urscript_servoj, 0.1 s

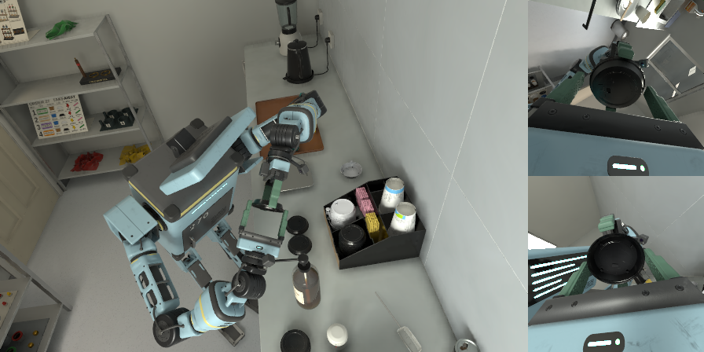R joints 86 23 -42 96 -17 48 -37, 458 -3 414, -30 82 49, 73 53 -44, 94. L joints 148 41 -87 108 120 -46 124, 453 9 419, 30 -81 -50, 62 -23 75, 107. Torso joints 435. Base. Camera 960 -417 1165, -55 47 -69, 74 65 -15
servoj([1.4962, 0.3972, -0.7268, 1.6731, -0.3029, 0.8328, -0.6433]) # right
rq_move(36) # right
servoj([2.5818, 0.7146, -1.5127, 1.8797, 2.1003, -0.7956, 2.1595]) # left
rq_move(7) # left
set_torso([0.435])
set_base([0.000, 0.000, 0.0000])

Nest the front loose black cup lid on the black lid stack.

rq_move(39) # right
servoj([2.5772, 0.7153, -1.5089, 1.8764, 2.1049, -0.7988, 2.1504]) # left
set_base([0.000, 0.000, -0.0002])
